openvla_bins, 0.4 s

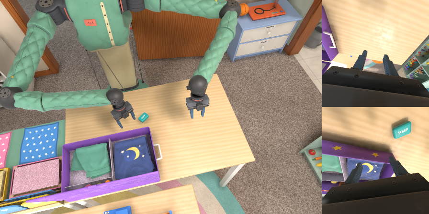R -191 85 1281, 20 66 72, 78 -55 29, 76. L 194 43 1197, 10 71 70, 98 -19 6, 47. Base. Camera 2048, -5 -52 -85

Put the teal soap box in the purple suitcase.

159 97 161 126 118 110 184 128 128 128 128 128 128 108 128 128 128
